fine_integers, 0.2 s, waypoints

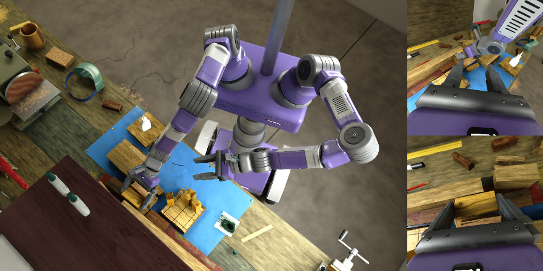R 580 -307 58, 68 -25 -69, -34 -94 0, 94. L 448 -105 216, 32 -87 -37, -94 -33 -4, 52. Camera 902 66 1424, -43 -14 -89, -35 94 2
58048,-30666,5790,27300,-4864,11602,9400,44838,-10520,21589,17654,-12925,12287,5206

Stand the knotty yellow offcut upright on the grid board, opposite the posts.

58024,-30671,5790,27277,-4916,11585,9400,44837,-10523,21584,17654,-12923,12286,5206
